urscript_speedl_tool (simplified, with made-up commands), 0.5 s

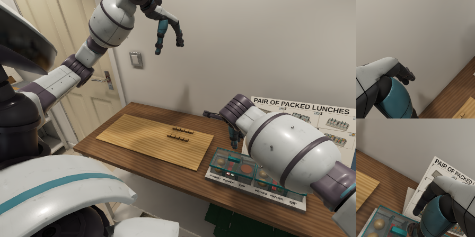R 203 532 593, 2 100 4, 54 -5 84, 9, tips 22 37 153, 23 79 155, 9 54 92. L -50 229 889, 0 100 0, -66 0 -75, 119, tips 22 14 152, 30 -130 154, 6 -130 154. Base. Camera 716, -3 57 82, 100 6 0

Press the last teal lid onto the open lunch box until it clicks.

right: speedl(in_tool([0.000, 0.000, -0.013, 0.00, 0.00, 0.00]), a=5)
right: rq_move(237)
right: set_thumb([0.000, 0.000, 0.000])
right: set_index([0.000, 0.000, 0.000])
right: set_middle([0.000, 0.000, 0.000])
left: speedl(in_tool([0.000, 0.000, 0.000, 0.00, 0.00, 0.00]), a=5)
left: rq_move(0)
left: set_thumb([0.000, 0.000, 0.000])
left: set_index([0.000, 0.000, 0.000])
left: set_middle([0.000, 0.000, 0.000])
set_base([0.000, 0.000, 0.000])
